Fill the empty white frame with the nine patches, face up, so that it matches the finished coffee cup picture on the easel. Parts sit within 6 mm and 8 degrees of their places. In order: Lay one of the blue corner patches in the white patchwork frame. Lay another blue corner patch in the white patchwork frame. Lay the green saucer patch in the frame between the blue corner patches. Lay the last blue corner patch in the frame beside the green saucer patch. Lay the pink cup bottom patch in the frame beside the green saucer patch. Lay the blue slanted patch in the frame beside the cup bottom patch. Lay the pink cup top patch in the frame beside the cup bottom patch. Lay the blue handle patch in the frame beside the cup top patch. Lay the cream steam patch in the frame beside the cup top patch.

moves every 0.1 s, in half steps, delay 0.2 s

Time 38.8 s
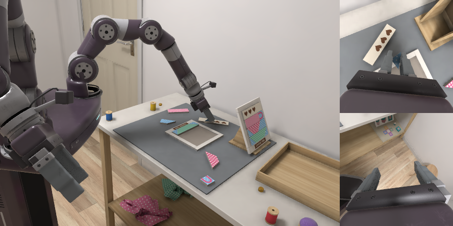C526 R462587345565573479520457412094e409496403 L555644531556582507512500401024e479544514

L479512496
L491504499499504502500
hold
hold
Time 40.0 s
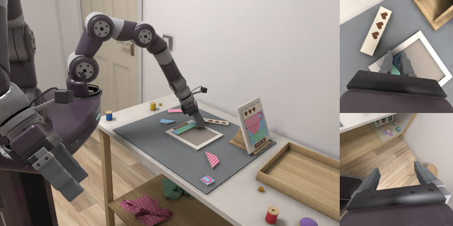C526 R462587345565573479520457412094e409496403 L546650531556583499499500400024e474548516

hold
hold
L498498499500500500510
L498498499500500500507
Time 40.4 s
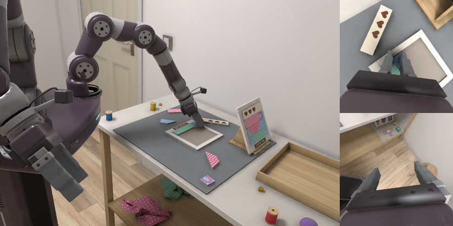C526 R462587345565573479520457412094e409496403 L546651531556583499499500400024e474548516

hold
hold
L500492500
L500480500
L500470486500510500507
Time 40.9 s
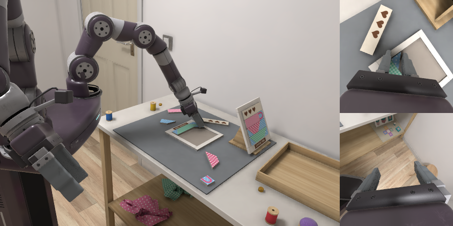C526 R462587345565573479520457412094e409496403 L546651531556583499499500400031e474548516

L503468459500526500500
L505472429500542500510
L506480404500556500500
L508488391500564500500
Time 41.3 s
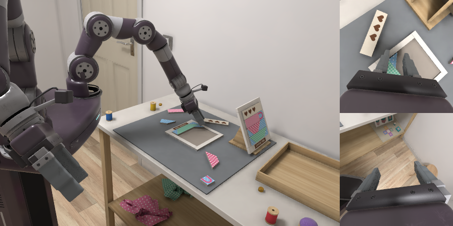C526 R462587345565573479520457412094e409496403 L547646527555583494490500400038e475543515

L507494388499568502500
L506498387499568502500
L505500389499568502500
L505500389498568499500
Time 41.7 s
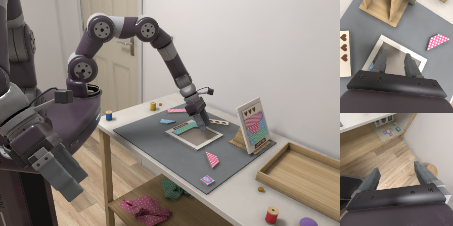C526 R462587345565573479520457412094e409496403 L548643506547584472449501414047e479541511

L505504392498568499500
L505508396500564500500
L502512404499560502500
L501514420497550501500
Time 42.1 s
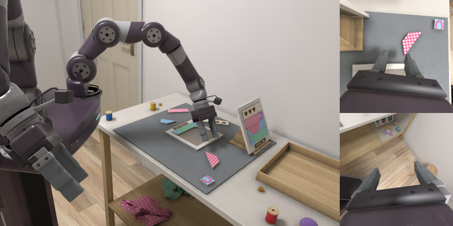C526 R462587345565573479520457412094e409496403 L550644482529584454414501448047e486545504

L500516441498538499500
L499512464498524499500
L500504486
L499498497
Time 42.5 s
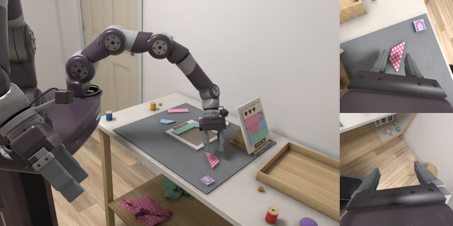C526 R462587345565573479520457412094e409496403 L551647465509584447401500483047e493553496

hold
hold
L498512499
L497524498498502499500
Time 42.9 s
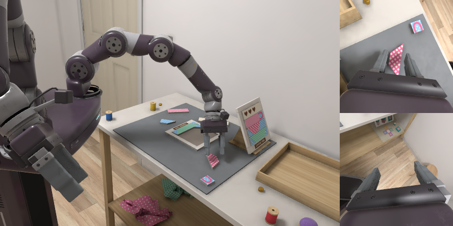C526 R462587345565573479520457412094e409496403 L551648463507584446401500487047e494555495

L497524498
L497516501
L497510501
hold
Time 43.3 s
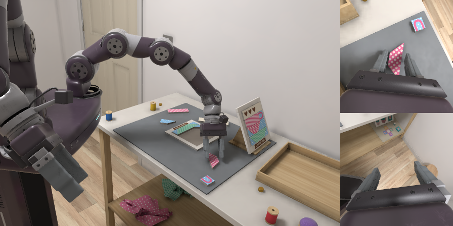C526 R462587345565573479520457412094e409496403 L550652463507583445401500488047e494558495

L500500500
L500498500500500500487
hold
L497498501
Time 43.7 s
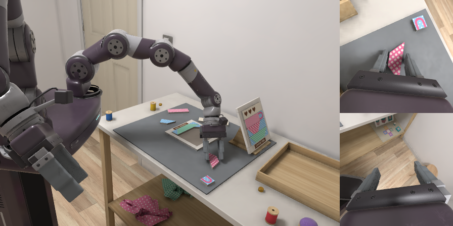C526 R462587345565573479520457412094e409496403 L550654463507583445401500488047e495560495

L497498501500500500496
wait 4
L497484501501500498504
L498468503501496498500
L498462515500482500500
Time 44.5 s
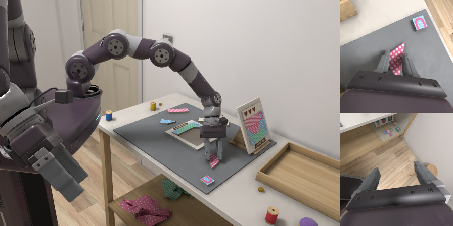C526 R462587345565573479520457412094e409496403 L550654463507583445401500488036e495560495

L495466530499466502500
L491470547500450500500
L491472556500438500500
L490482560500434500500
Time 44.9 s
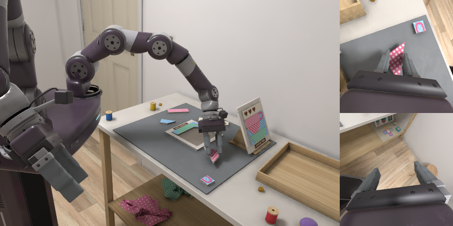C526 R462587345565573479520457412094e409496403 L550647466514583447403500475035e491552496

L489494562500432500500
L490500565500432500500
L489500566502432501500
L487498565502432501500
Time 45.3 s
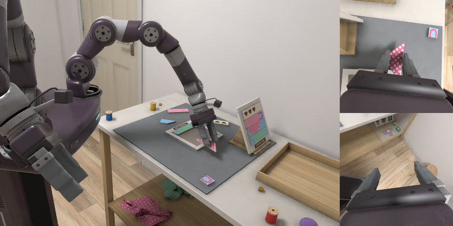C526 R462587345565573479520457412094e409496403 L548643478537583458425500433035e483542500

L488498563503432499500
L488500563501432498500
L485500564500432500500
L487498565500432500500
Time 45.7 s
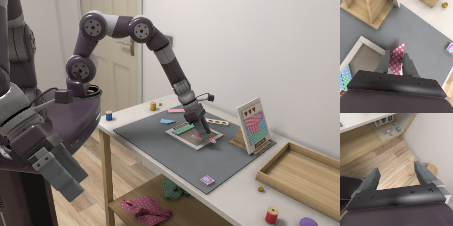C526 R462587345565573479520457412094e409496403 L546643492553583481467500406035e474540500

L487498565502432501500
L485500564503432499500
L486500562503432499500e487524491
L488504559501436498500e508514495
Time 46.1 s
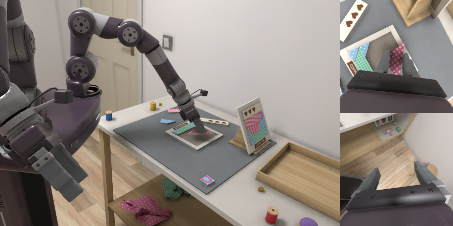C526 R462587345565573479520457412094e409496403 L543644506555583508516499401035e465544498

L490510553501444498500e523512498
L493514541501456498500e524512499
L496512528503468499500e522510500
L498506515503484499500
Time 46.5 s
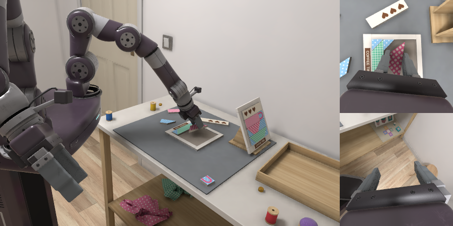C526 R462587345565573479520457412094e409496403 L540646519546583531558498419035e465548497

hold
L500498500500500500500
hold
hold
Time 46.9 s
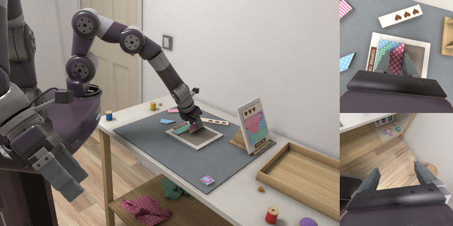C526 R462587345565573479520457412094e409496403 L539648523541583538570499428035e468550497

hold
hold
L500498500
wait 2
L500504500498500499500
L500508500
L500510500
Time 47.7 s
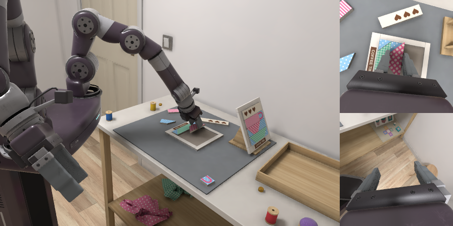C526 R462587345565573479520457412094e409496403 L539648523540583538570499428035e468549497

L498510499
L499510502
L499508502
L499504502
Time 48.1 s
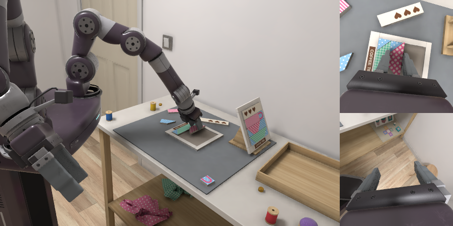C526 R462587345565573479520457412094e409496403 L539650523541583538570498428035e468551498

hold
hold
L499498502500500500510
L499498502500500500506
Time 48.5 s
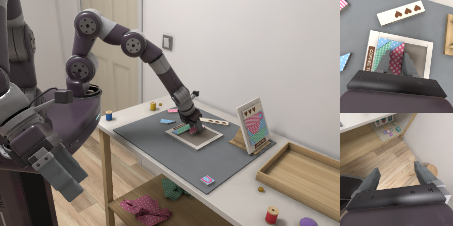C526 R462587345565573479520457412094e409496403 L539651523541583538570498428035e469552498

hold
L498498499
L498492499
L498480499
